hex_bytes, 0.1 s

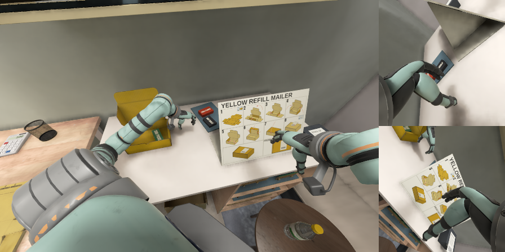R 262 326 184, 27 96 7, -24 0 97, 81, tips 13 -10 103, 18 89 104, 3 89 105. L -31 474 445, -2 99 11, -89 3 -46, 58, tips 13 -4 104, 18 -74 105, 4 -75 105. Base. Head 36 44. Camera 577, -3 73 68, 100 4 0

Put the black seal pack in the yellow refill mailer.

8008008008008008000148008008008008008008008008007E96E583F8027D47E33BF7FF8178008008008008007EA800800800800800800
